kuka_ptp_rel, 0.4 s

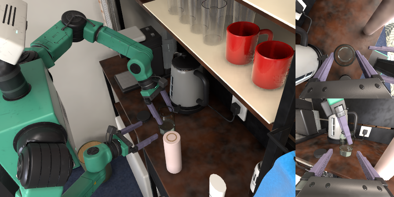R joints -32 7 -39 104 -111 -23 -79, 372 55 74, 93 30 -21, 31 -95 0, 80. L joints 98 49 -118 98 -80 44 -16, 462 76 94, 21 -36 -91, -86 -52 1, 69. Torso joints 821. Camera 196 -606 864, 21 70 -68, 91 -39 -12

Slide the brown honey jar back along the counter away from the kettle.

R: PTP_REL {A1 0.01, A2 -0.04, A3 -0.04, A4 -0.05, A5 -0.04, A6 -0.04, A7 -0.01}
L: PTP_REL {A1 -0.74, A2 -9.48, A3 1.71, A4 -6.39, A5 -0.27, A6 0.32, A7 6.89}
L: GRIP(59.0)
